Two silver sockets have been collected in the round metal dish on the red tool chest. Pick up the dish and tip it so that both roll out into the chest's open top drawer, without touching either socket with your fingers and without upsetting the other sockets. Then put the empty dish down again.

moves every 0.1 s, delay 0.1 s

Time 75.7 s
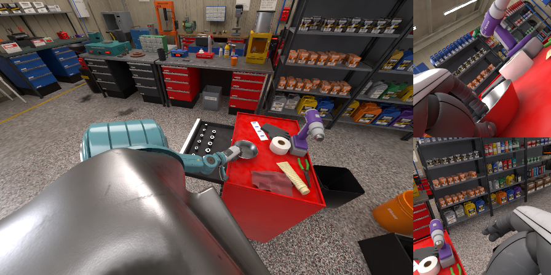C544 R612552271466564569588497547096t515488623i521606624m504606625e603560163 L541648366547579539439561449000t516459623i520447624m505445624e439596322

Lt500501500i500499500m500499500
L500500500t500502500i500499500m500499500
Lt500502500i500499500m500499500
Lt500503500i500498500m500498500
Lt500504500i500496500m500496500
hold
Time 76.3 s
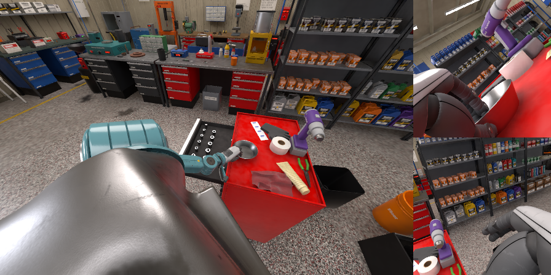C544 R612552271466564569588497547096t515488623i521606624m504606625e603560163 L541649366547579539439561449003t516462623i520444625m505442625e439597321

Lt500504500i500496500m500497500
Lt500503501
L499497499t500503501i500498500
L498494498
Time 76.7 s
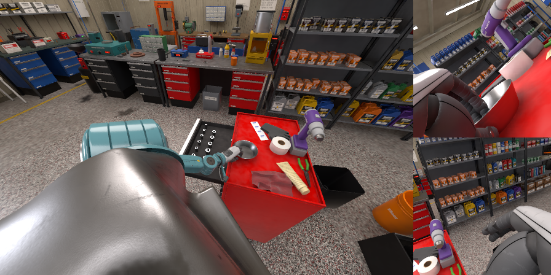C544 R612552271466564569588497547096t515488623i521606624m504606625e603560163 L541649366547579539439561449012t516466623i520440625m505439625e439597321

L496489498i501499500m499499500e493490507
L494484497499499500500t500503500i501496500m499497500e491486511
L491477495499498501500t500509500i500491500m500491500
L488471494498497502500t500514500i500486500m500486500
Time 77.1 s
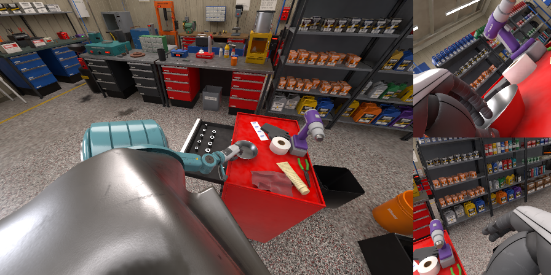C544 R612552271466564569588497547096t515488623i521606624m504606625e603561163 L540644366547579539440561449016t515468624i521438625m504437625e436593324

L483463495497496504500t500517500i500483500m500484500
L478459498495494505500t500518500i500482500m500483500e483455527
L473463505494492506500t500519500i500482500m500482500e486447529
L471470512494492507500t500519500i500482500m500482500e491443527
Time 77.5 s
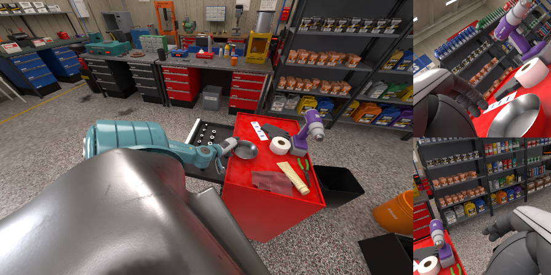C544 R612552271466564569588497547096t515488623i521606624m504606625e603561163 L532629364540583538440555442051t515486624i521419625m504420625e429579333

L477480513495494506500t500516500i500483500m500482500
L485490510497495503500t500514498i500487499m500485500
L493496506499497501500t500509498i500493499m500491500
hold
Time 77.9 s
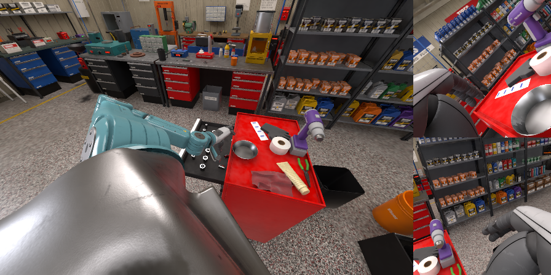C544 R612552271466564569588497547096t515488623i521606624m504606625e603561163 L523621367531589535441546434091t515506625i521398625m504400625e426560340

hold
L500500501
hold
hold
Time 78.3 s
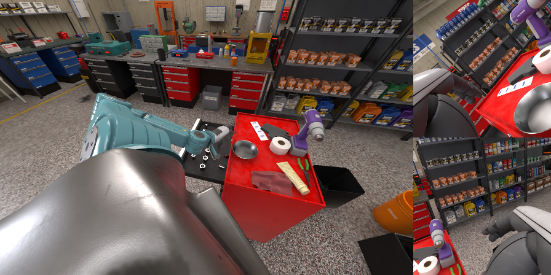C544 R612552271466564569588497547096t515488623i521606624m504606625e603561163 L522620368530589535442546432096t515512623i521394624m504394625e426559341

hold
hold
hold
hold
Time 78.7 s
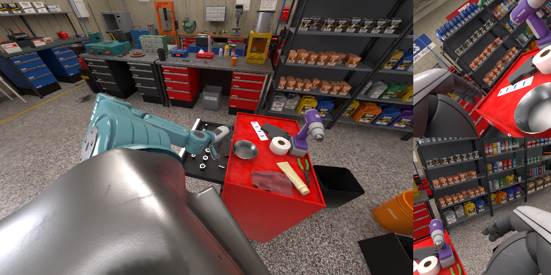C544 R612552271466564569588497547096t515488623i521606624m504606625e603561163 L522620368530589535442546432096t515512623i521394624m504394625e426560341

done
